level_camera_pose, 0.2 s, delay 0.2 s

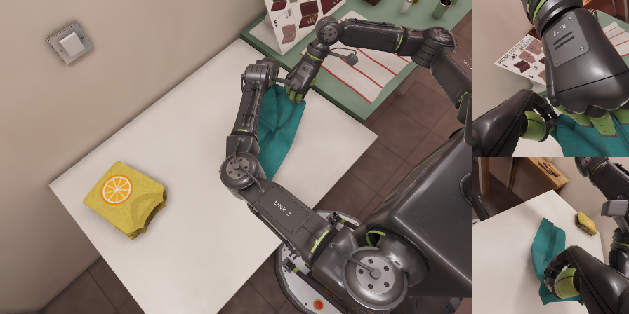R 182 814 587, 5 100 5, -68 7 -73, 0, tips 16 43 122, 21 57 125, 4 56 125, -13 52 122, -27 54 110. L 88 816 651, 5 99 14, -29 15 -94, 0, tips 16 -45 122, 21 -58 125, 4 -57 125, -13 -54 122, -28 -56 109. Base. Camera 942, -4 91 42, 100 4 0
R545704397505600505432507427000t500500500i500500500m500500500r500500500l500500500 L522704413505599514471515406000t500500500i500500500m500500500r500500500l500500500 B500500500

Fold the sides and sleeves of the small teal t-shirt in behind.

R548712402502600502430502429000t501512495i499491497m500496498r500501500 L526713418503600509475509404000t501492497i499507498m500503499
